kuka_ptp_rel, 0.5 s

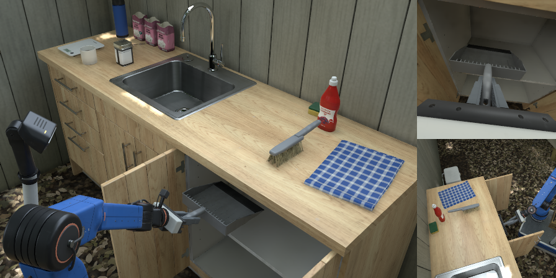R joints -75 -8 141 -100 24 119, 523 431 716, 58 58 -57, 71 -71 -1, 22. Camera 633 -709 1824, -4 83 -55, 100 4 -1

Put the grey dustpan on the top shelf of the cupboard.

PTP_REL {A1 4.66, A2 14.25, A3 -5.22, A4 -27.60, A5 2.25, A6 24.58}
GRIP(11.5)
